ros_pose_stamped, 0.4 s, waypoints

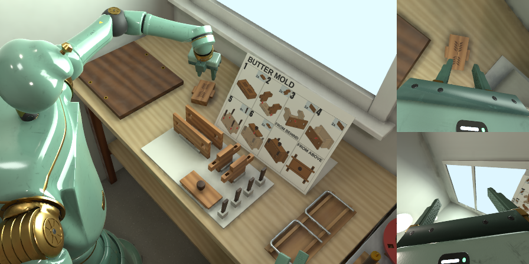R 551 -365 383, 53 59 61, 56 29 -77, 110. L 546 472 126, 14 21 -97, 85 -53 1, 46. Base. Camera 324 -616 1079, 11 64 -76, 99 -17 1
right_pose: {position: {x: 0.5508, y: -0.3652, z: 0.3831}, orientation: {x: -0.430, y: 0.110, z: -0.415, w: 0.794}}
right_gripper: {position: 0.1100}
left_pose: {position: {x: 0.5458, y: 0.4723, z: 0.1258}, orientation: {x: -0.867, y: -0.482, z: -0.113, w: 0.058}}
left_gripper: {position: 0.0462}
base: {forward: 0.0000, left: 0.0000, turn_left: 0.000}

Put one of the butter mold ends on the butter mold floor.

right_pose: {position: {x: 0.5510, y: -0.3656, z: 0.3829}, orientation: {x: -0.431, y: 0.110, z: -0.415, w: 0.794}}
left_pose: {position: {x: 0.5219, y: 0.3296, z: 0.1393}, orientation: {x: -0.906, y: -0.397, z: -0.138, w: 0.054}}
